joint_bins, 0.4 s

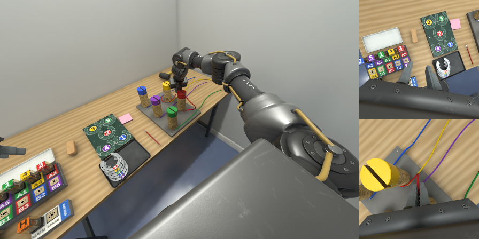R joints 91 32 -101 51 -63 -8 -52, 741 -425 926, 38 -14 -91, -34 -94 0, 5. L joints 120 50 -106 119 -72 2 -38, 537 298 1088, 38 -13 -91, -31 -95 0, 33. Torso joints 734. Base. Camera 117 -43 1428, 56 -36 -74, -54 -84 0

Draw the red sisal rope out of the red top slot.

152 138 136 151 99 127 138 0 128 128 128 128 128 128 128 77 128 128 128 128
